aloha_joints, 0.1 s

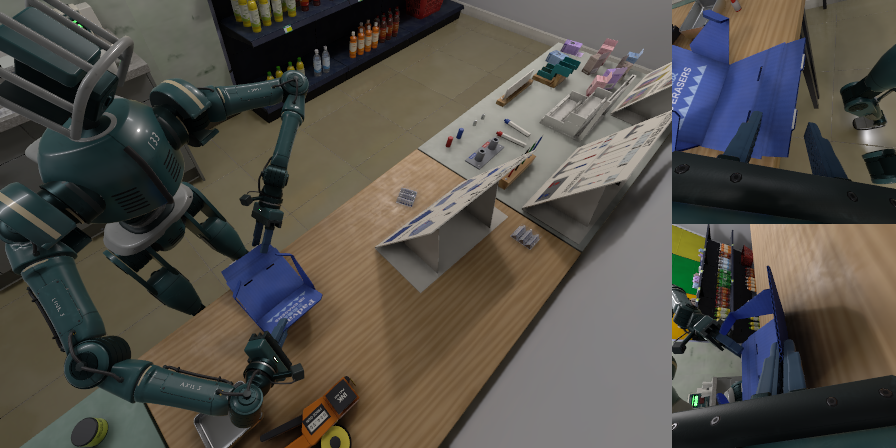R joints 66 26 -70 48 -46 84 -38, 545 -89 67, -26 87 -43, 60 -20 -77, 3. L joints 81 61 -109 129 -96 25 -57, 344 71 51, 12 -74 -66, -84 28 -46, 50. Torso joints 392. Base. Camera 792 -231 866, -29 49 -82, 87 50 -2
[1.422, 1.060, -1.904, 2.255, -1.669, 0.438, -0.999, 0.46, 1.150, 0.461, -1.230, 0.835, -0.804, 1.466, -0.661, 0.02, 0.392, 0.000, 0.000, 0.000]

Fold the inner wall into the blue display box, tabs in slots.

[1.432, 1.039, -1.885, 2.220, -1.607, 0.452, -1.039, 0.46, 1.151, 0.461, -1.231, 0.837, -0.805, 1.465, -0.659, 0.00, 0.392, 0.000, 0.000, 0.000]
